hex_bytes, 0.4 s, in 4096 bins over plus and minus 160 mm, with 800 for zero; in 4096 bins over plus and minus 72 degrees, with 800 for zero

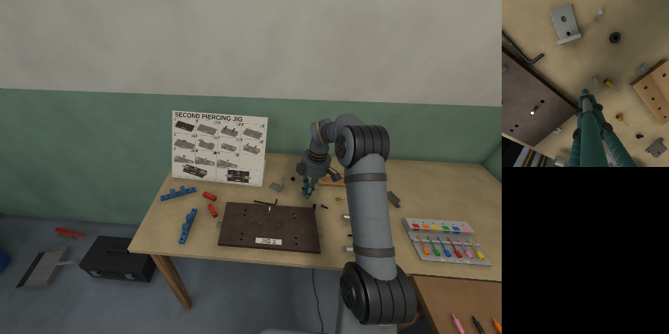R 229 672 598, 0 100 0, 8 0 100, 6. Base. Camera 710, 0 66 75, 100 0 0

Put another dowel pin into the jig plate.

9004A16E6800800800FFF800800800
